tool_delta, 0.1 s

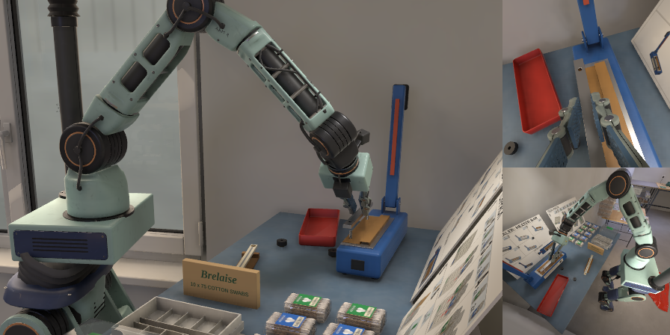R 238 341 1191, 31 68 66, 91 -1 -42, 17. Base. Camera 463, 0 20 98, 100 1 0

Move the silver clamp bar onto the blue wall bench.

R491494479500500500491 B500500500
